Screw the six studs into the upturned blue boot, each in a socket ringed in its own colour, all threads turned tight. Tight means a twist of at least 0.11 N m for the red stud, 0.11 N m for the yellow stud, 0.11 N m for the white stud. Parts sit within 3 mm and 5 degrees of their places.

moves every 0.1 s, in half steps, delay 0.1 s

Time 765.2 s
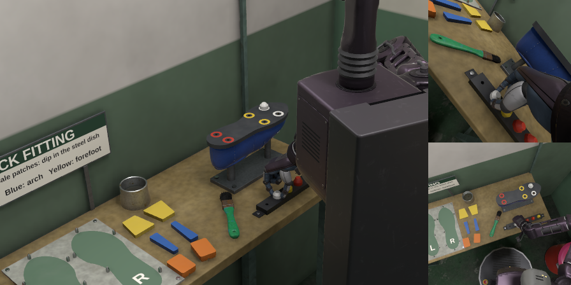C530 R526729584500600500413500549008t513525604i513554605m505537558r492534551l483533547e597653603

R499448502500484500500
R500430509500480500500t502513496m500500498r500500498l500500498
R501416512500474500500
R501402516500470500500
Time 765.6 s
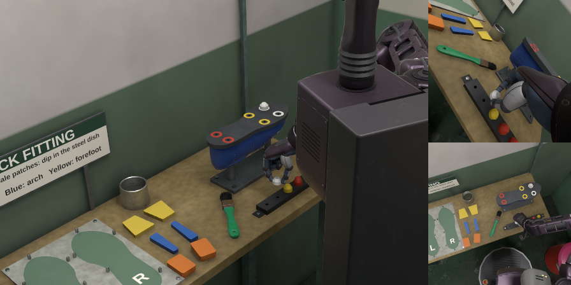C530 R526716585500600500407500536008t513525604i513554605m505537555r492533549l482533544e601639604

R500394518500468500500t501514496m500501498r500501499l500501499e530390484
R501396525501468498500e529400477
R502400537501466498500e526404470
R504416551500468500500e521420470
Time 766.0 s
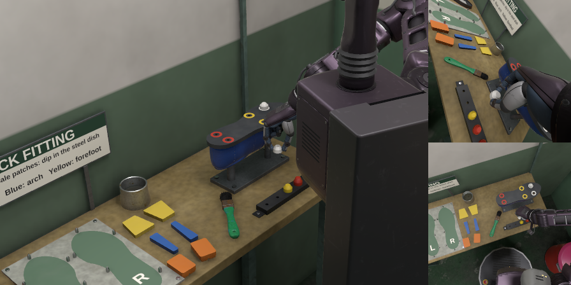C530 R527695591501600500401501514009t513525604i513554605m505538553r492534548l482534544e606618600

R502436568500472500500r499501499l500501499e527466482
R502456577500474500500e536528500
R504476587498470499500
R508490596498466499500
